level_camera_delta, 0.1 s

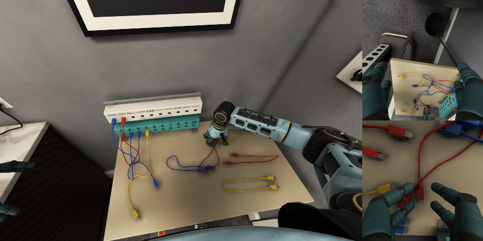R 172 614 362, 0 100 -1, -98 0 -20, 28, tips 19 -22 131, 19 22 131, -19 22 131, -19 -22 131. L -474 427 97, 25 96 9, -32 -1 95, 112, tips 18 66 131, 19 -66 131, -19 -66 131, -19 66 131. Base. Camera 1448, 0 77 63, 100 0 0

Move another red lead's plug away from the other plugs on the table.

R501508501500496500499t500500500i500500500m500500500r500500500 L500500500t500500500i500500500m500500500r500500499 B500500500
